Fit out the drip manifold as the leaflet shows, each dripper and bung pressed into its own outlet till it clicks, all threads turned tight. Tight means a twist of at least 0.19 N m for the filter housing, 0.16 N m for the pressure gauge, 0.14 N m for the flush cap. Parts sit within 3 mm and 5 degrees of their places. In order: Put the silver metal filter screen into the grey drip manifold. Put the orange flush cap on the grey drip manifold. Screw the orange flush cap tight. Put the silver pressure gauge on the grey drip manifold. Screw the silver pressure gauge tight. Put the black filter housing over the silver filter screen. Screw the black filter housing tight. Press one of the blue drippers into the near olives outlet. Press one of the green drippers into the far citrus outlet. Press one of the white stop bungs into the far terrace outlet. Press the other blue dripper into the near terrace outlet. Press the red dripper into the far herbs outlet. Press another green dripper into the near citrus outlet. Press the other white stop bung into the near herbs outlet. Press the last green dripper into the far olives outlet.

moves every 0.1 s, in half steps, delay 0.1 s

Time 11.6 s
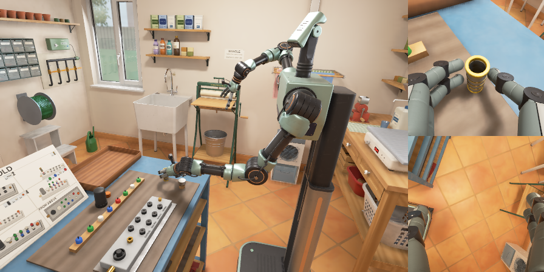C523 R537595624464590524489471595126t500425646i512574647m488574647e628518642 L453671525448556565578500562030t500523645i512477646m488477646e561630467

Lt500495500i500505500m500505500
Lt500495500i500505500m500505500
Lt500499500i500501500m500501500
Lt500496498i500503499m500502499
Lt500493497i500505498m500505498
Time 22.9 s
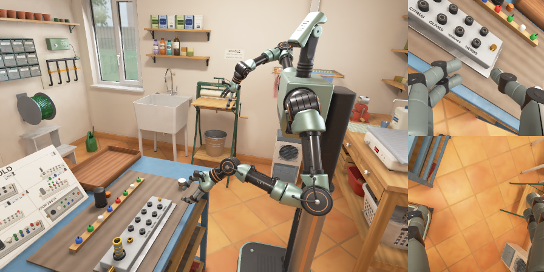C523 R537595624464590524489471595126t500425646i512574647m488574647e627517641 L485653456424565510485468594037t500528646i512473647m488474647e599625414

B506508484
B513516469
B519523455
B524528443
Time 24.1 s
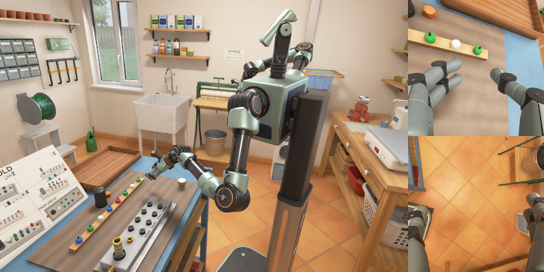C523 R558595631477590537530471591126t500425646i512574647m488574647e647517609 L438653502436565541526468591037t500528646i512473647m488474647e524625415

B512514471
B506507485
hold
hold
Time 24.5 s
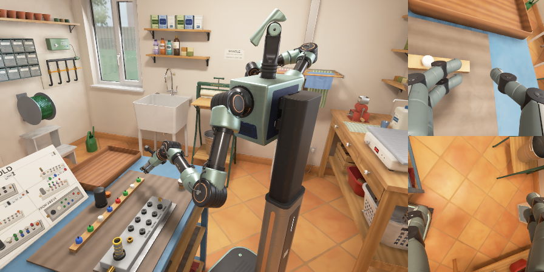C523 R562595631481590539539470587126t500425646i512574647m488574647e649518601 L431653514440565547535468588037t500528646i512473647m488474647e509625420

hold
hold
hold
hold
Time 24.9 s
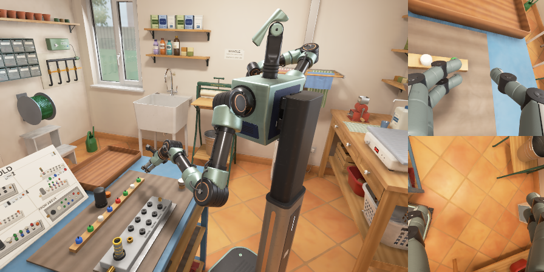C523 R564595632481590539539471587126t500425646i512574647m488574647e650517601 L433653514440565547535468588037t500528646i512473647m488474647e509625420

hold
hold
hold
L479502491489504501500
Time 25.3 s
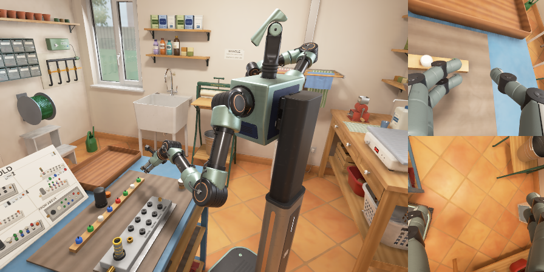C523 R563595632481590539539471587126t500425646i512574647m488574647e649517601 L432653514440565547535468588037t500528646i512473647m488474647e509625420

L453504485475506503500
L426500473462512502500
L411492466452516499500
L399478456444520496500
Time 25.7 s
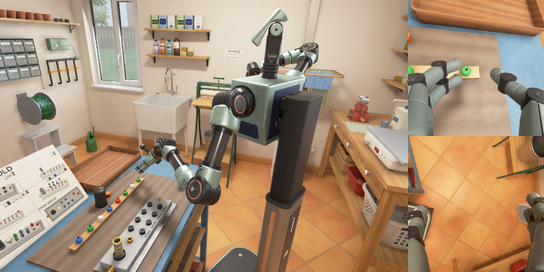C523 R563595632481590539539471587126t500425646i512574647m488574647e649517601 L423654511441571539539483590037t500528646i512473647m488474647e500624422

L397466452442524492500
L402460446443530484500
L411464445446534477500
L424478448454536471500
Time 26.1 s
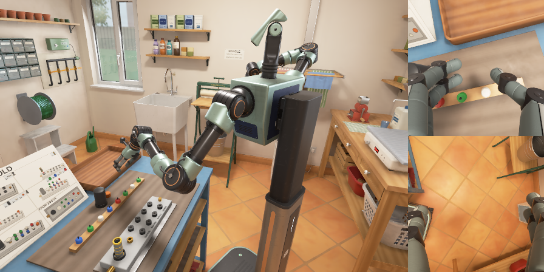C523 R563595632481590539539471587126t500425646i512574647m488574647e649518601 L402649501451586516555516582037t500528646i512473647m488474647e479617432

L440500454463540467500
L458532460472542462500
L474560469482540462500
L488576477491536467500
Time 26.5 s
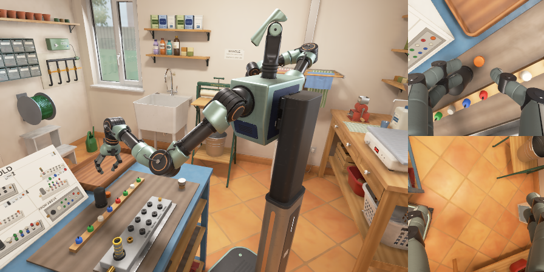C523 R563595632481590539539470587126t500425646i512574647m488574647e650518601 L388649491477597501580519557037t500528646i512473647m488474647e466610446

L496580486496530473500
L502566491500520482500
L504548495500512490500
L504526495501506496500
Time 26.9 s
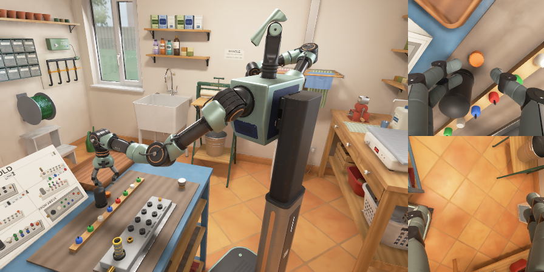C523 R563595632481590539539470587126t500425646i512574647m488574647e650518601 L387665488498600500593502537037t500528646i512473647m488474647e462607457

hold
hold
L501498498
hold
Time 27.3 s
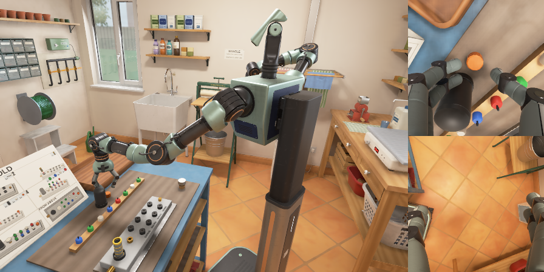C523 R563595632481590539539471587126t500425646i512574647m488574647e650518601 L387669487500600500594500535037t500528646i512473647m488474647e461607458

L502500501
L500512500
L501526498
L501536498
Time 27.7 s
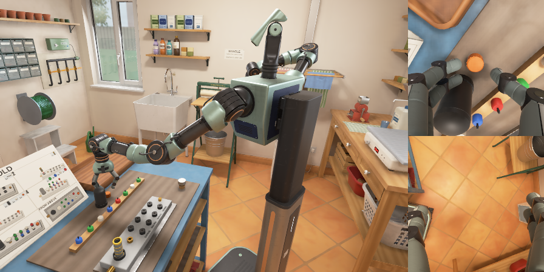C523 R563595632481590539539471587126t500425646i512574647m488574647e650518601 L387671487500600500594500535037t500528646i512473647m488474647e461607459

L503536500502502501500t500497500i500503500m500503500
L503528500t500496499i500503499m500503499
L501518498t500497500i500503500m500502500
Lt500496499i500504499m500503499
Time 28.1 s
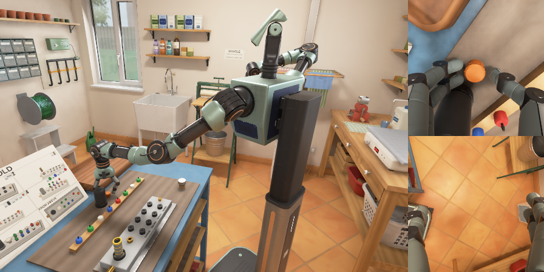C523 R563595632481590539539470587126t500425646i512574647m488574647e650518601 L387678488500600501594500534032t500525645i512475646m488476646e461607461

Lt500501500i500499500m500499500
Lt500501500i500500501m500500501
Lt500496501i500504501m500504501
Lt500496500m500504500
Lt500496500i500506499m500506499
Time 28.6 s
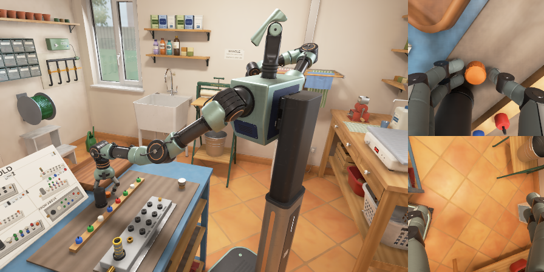C523 R563595632481590539539471587126t500425646i512574647m488574647e650518601 L387679488500600501594500534030t500524645i512477647m488477647e461607461

Lt500495500i500506500m500506500
Li500506500
Lt500501500i500505500m500499500
Lt500495498i500503498m500504498
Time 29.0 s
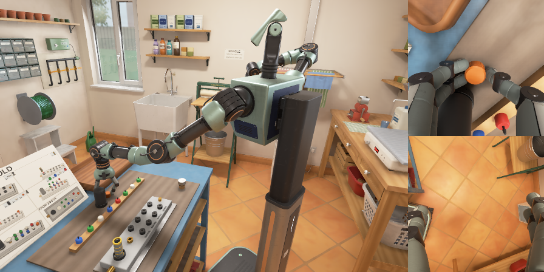C523 R563595632481590539539471587126t500425646i512574647m488574647e650518601 L387679488500600501594500534021t500520646i512483647m488481647e461607461

Lt500490496i500506497m500508497
Lt500489496
Lm500507498
Li500506498
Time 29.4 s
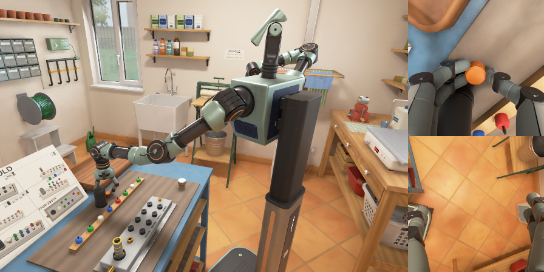C523 R563595632481590539539471587126t500425646i512574647m488574647e650518601 L387679488500600501594500534019t500520645i512484647m488482646e461607461

hold
hold
L500486510502498507500
L499474523505498517500
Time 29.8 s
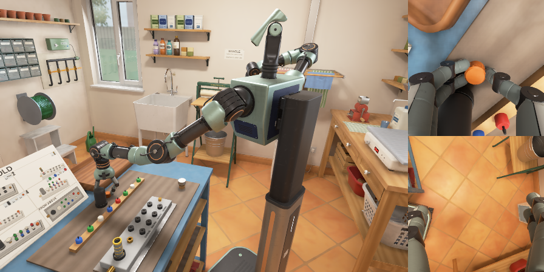C523 R563595632481590539539470587126t500425646i512574647m488574647e650518601 L387679488500600501594500534019t500519645i512484647m488482647e461607461

L507470526508500528500
L514474527509500536500
L525474523511500540500t500490497i500507498m500508498
L536474516514500543500m500508497
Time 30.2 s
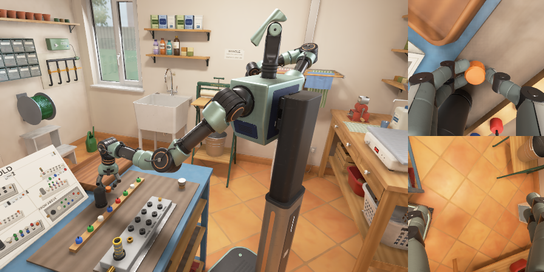C523 R563595632481590539539471587126t500425646i512574647m488574647e650518601 L387674493482598505592516535019t500519645i512484647m488482647e469614453

L547474505515500545500t500489496i500508497m500509497
L563472492515500545500t500488496i500509497m500510497
L576470479514502540500t500487495
L586472464
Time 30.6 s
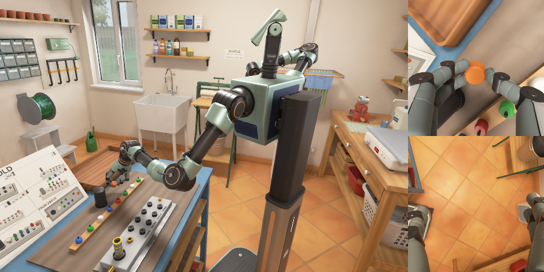C523 R563595632481590539539471587126t500425646i512574647m488574647e650518601 L396668495451586514583541538019t500519645i512484646m488482647e483620432

L590478452503500500500m500511496
L577486450497500482500
L560494451493500474500
L544500459492500475500
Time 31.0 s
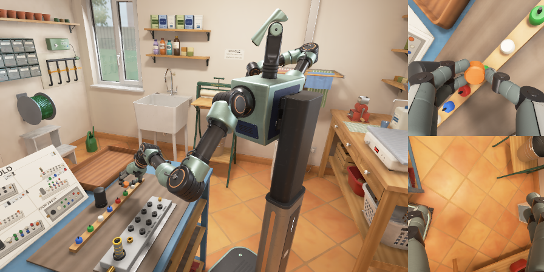C523 R563595632481590539539471587126t500425646i512574647m488574647e649517601 L414663486448584517582543538019t500519645i512484647m488482647e487608410

L529500467494500482500
L515498481
L508498491498500496500
hold
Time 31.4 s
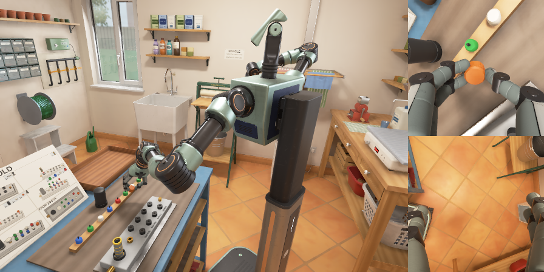C523 R563595632481590539539470587126t500425646i512574647m488574647e649517601 L421664480459590513587534537019t500519645i512484647m488482646e481594403

hold
hold
hold
hold
L500498497
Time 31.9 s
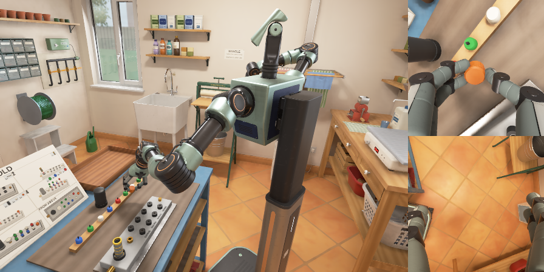C523 R563595632481590539539471587126t500425646i512574647m488574647e649517601 L421664479460591513587534537019t500519645i512484647m488482646e481595403

hold
hold
hold
R503494500 L500492500
R503480500e498480499 L500480500e500484500
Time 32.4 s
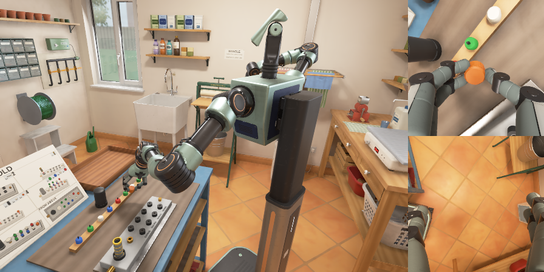C523 R563595632481590539539471587126t500425646i512574647m488574647e649517601 L421664479460591513587534537019t500519645i512484647m488482646e481594403

R503464500e498462499 L503462500e500466500
R503450497e497450497 L503450497e497448497
R503446497e498446496 L503446497e493440496
R503452497e498450496 L501450498e496450499
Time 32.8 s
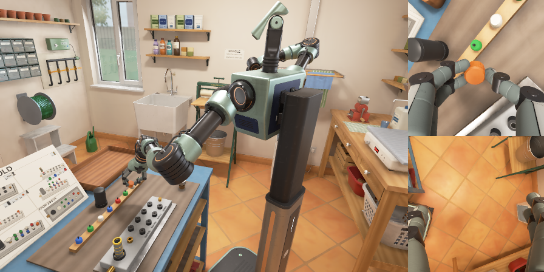C523 R563587632481590539539470587126t500425646i512574647m488574647e649511600 L420656479459590513587534537019t500519645i512484647m488482646e480587403

R503458500e497456500 L501456498e500460500
R503460500e499460502 L503460500e502462501
R503462500e499462502 L503460500e503464500
R503470500e499470507 L503470500e512480504
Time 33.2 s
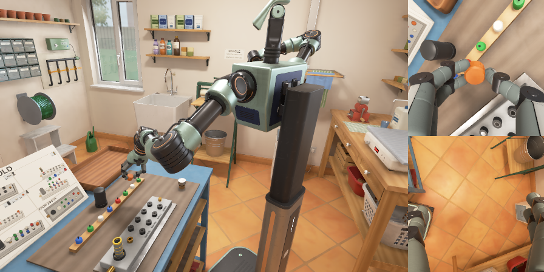C523 R563578632481590539539470587126t500425646i512574647m488574647e649501600 L421646479460591513587534537019t500519645i512484647m488482646e479577402

Re499484507 L501484498e512496504
hold
hold
hold
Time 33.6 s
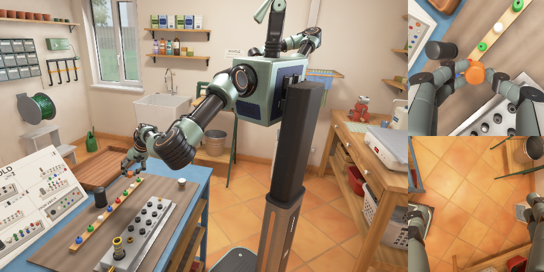C523 R563575632481590539539471587126t500425646i512574647m488574647e649497601 L421644479460591513587534537019t500519645i512484647m488482646e481574403

L501498498
L505498497502498501500
L522500492506490505500
L544504487515480507500
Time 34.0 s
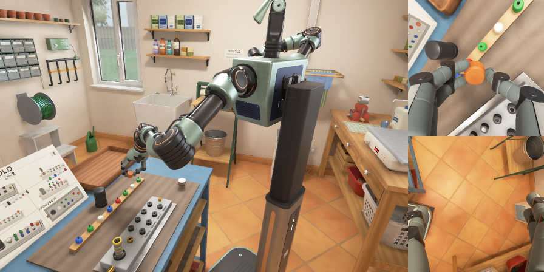C523 R563575632481590539539470587126t500425646i512574647m488574647e649498601 L421644479459590513586534538019t500519645i512484647m488482646e481574403

L565518483525464505500
L578532481530450498500
L576538482527440483500
L571538483521440468500
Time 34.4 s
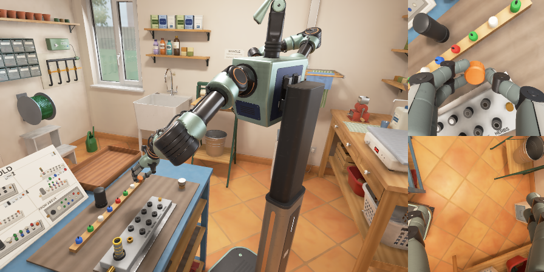C523 R563575632481590539539471587126t500425646i512574647m488574647e649498601 L434649476454587515570526566019t500519645i512484647m488482646e483567397

L557534487512448460500
L547530487503456456500
L543528489497460453500
L540526489493466455500
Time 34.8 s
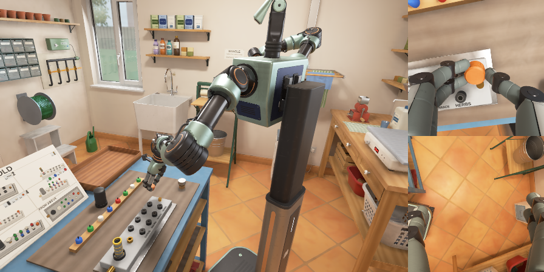C523 R563575632481590539539471587126t500425646i512574647m488574647e649498601 L447657473477597508545504589019t500519645i512484647m488482646e490575398

R503498497 L538520492491474464500
L532514492493482474500
L521506494
L508500496498498496500
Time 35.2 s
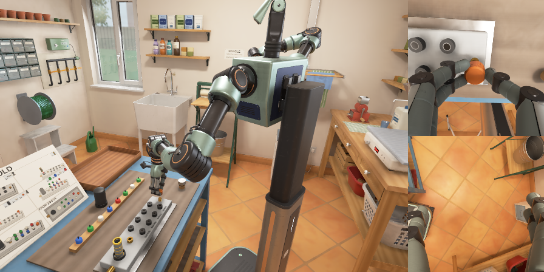C523 R563575632481590539539471587126t500425646i512574647m488574647e649498601 L454661471499600501529500596019t500519645i512484647m488482646e493585403

hold
hold
L496502499498500499500
L493504499498500496500
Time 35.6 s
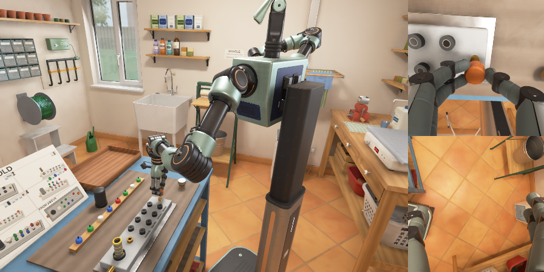C523 R563575632481590539539471587126t500425646i512574647m488574647e649498601 L454661471500600500528500596019t500519645i512484647m488482646e493586404

L496508499
L500514500
L501520498
L501522498
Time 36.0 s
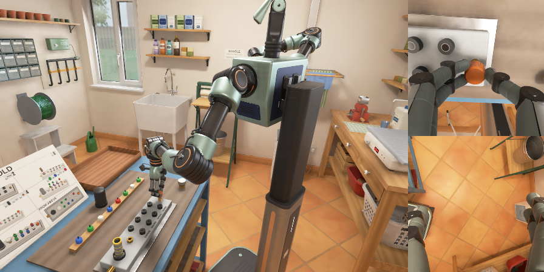C523 R563575632481590539539471587126t500425646i512574647m488574647e649498601 L453664471502600499528500596019t500519645i512484647m488482646e494589406

L501518498
L501514498
L501508498
L501504498
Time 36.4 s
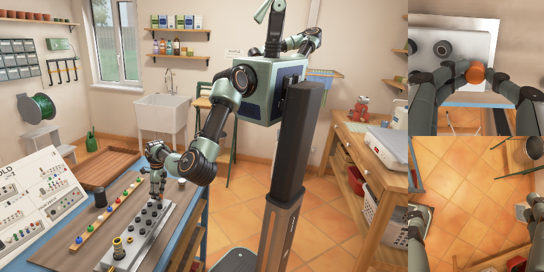C523 R563575632481590539539471587126t500425646i512574647m488574647e649498601 L454668471502600499528500596018t500519645i512484646m488482646e497593408

hold
hold
L501500498502544504500t500482493i500514495m500516494
L501500498503588505500t500478490i500516493m500518492
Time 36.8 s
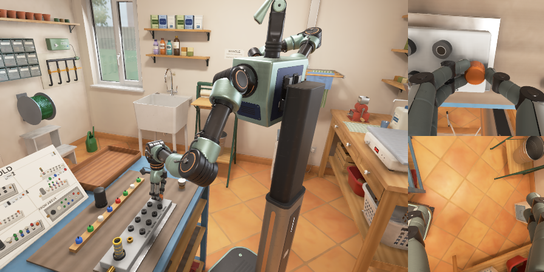C523 R563575632481590539539471587126t500425646i512574647m488574647e649498601 L454668471502600499531500595018t500519645i512484646m488482646e498593408

L501500498503608503500i500517493m500519492
L500500497502610501500t500477490
L500500497500610500500m500518493
L501498496500608500500
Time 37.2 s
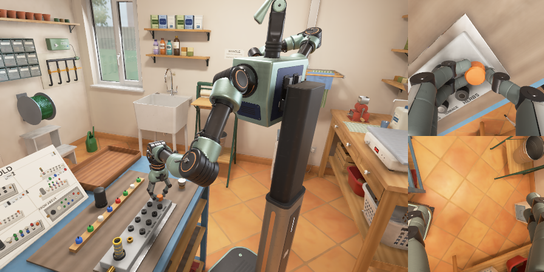C523 R563575632481590539539471587126t500425646i512574647m488574647e649498601 L454668471500600501589500546017t500519645i512486646m488483646e498592407

L499500494500610500500
L498500496499612502500
L498498496499610502500
L497500495500610500500
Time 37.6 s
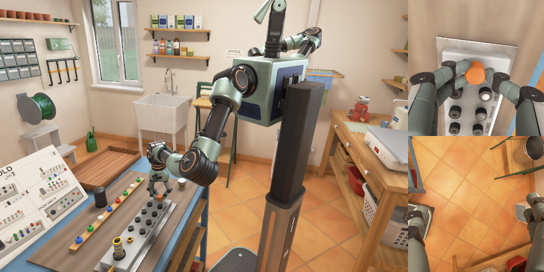C523 R563575632481590539539471587126t500425646i512574647m488574647e649498601 L454668471500600500595500468017t500519645i512486646m488483646e498592407

L497500495500608500500
L495500496502610501500
L494500495500610503500
L494500495499610502500
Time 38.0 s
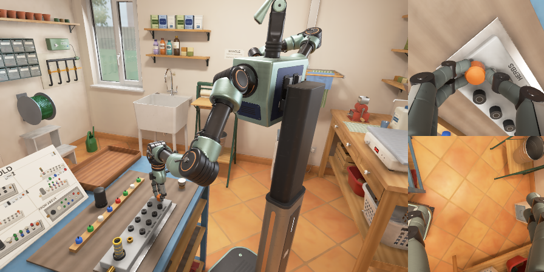C523 R563575632481590539539471587126t500425646i512574647m488574647e649498601 L454668471500600501543501410017t500519645i512485646m488483646e498592407

L493500496499608502500
L493500496500612500500
L493500499502612501500
L493500499502612501500
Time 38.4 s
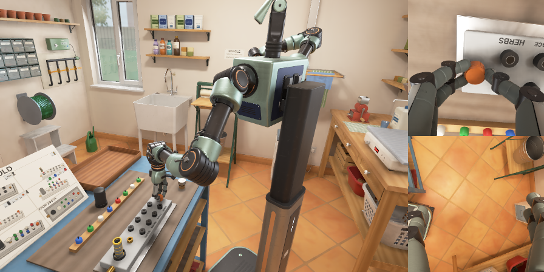C523 R563575632481590539539471587126t500425646i512574647m488574647e649498601 L454668470500600500466500406017t500518645i512485646m488483646e498592407

L493500499500610503500
L493500502499610502500
L493500502499610502500
L495500503500608500500
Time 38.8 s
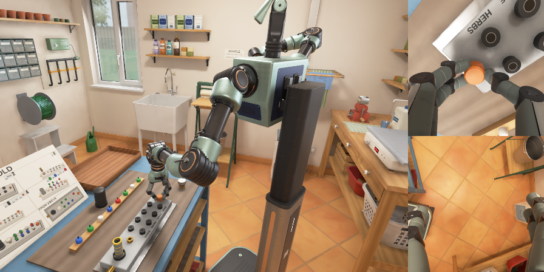C523 R563575632481590539539471587126t500425646i512574647m488574647e649498601 L454668470500600500409500458017t500518645i512485646m488482646e498592407

L496500502502612501500
L497500503502610501500
L497500503500610503500
L497500503499602502500t500484493i500513495m500515495
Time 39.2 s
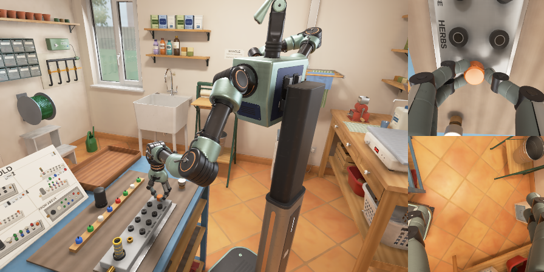C523 R563575632481590539539471587126t500425646i512574647m488574647e649498601 L453669470500600500407500536017t500518645i512484646m488482646e498592407

L499500502500568500500t500494498i500505498m500505498
L499500502500516500500t500501500i500499500m500499500
L498500499502458501500t500502500i500498500m500498500
L498500499502412501500t500503500i500498500m500498500
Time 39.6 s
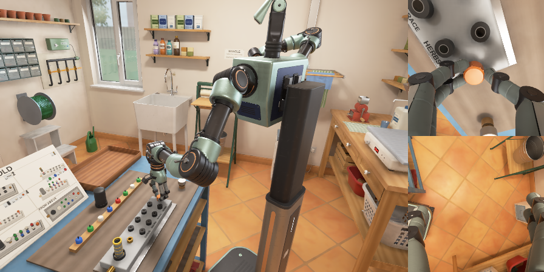C523 R563575632481590539539471587126t500425646i512574647m488574647e649498601 L453669471500600500424500565021t500519645i512482647m488480647e498593408

L500500500501388498500t500503500i500498500m500499500
L500498500501384498500t500502500
L501498498500384500500
L503498500500386500500m500501499
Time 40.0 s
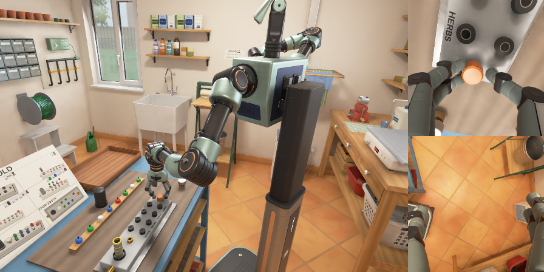C523 R563575632481590539539470587126t500425646i512574647m488574647e649498601 L453669470500600500400500493026t500522645i512479647m488477647e498592407

L503498500500384500500i500501499
L501498498500386500500
L503500497500386500500i500502499
L503500497500388500500
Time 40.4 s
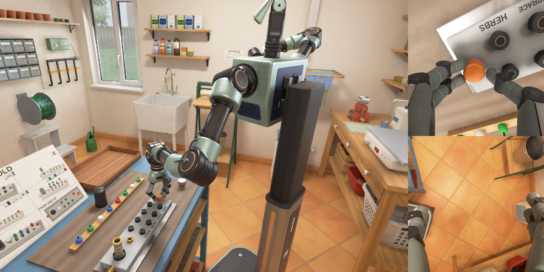C523 R563575632481590539539471587126t500425646i512574647m488574647e649498601 L453669470500600500439500421026t500522645i512479646m488479646e498592407

L503498497501388498500
L503498497501388498500i500502500
L503498497500386500500
L503500500500386500500
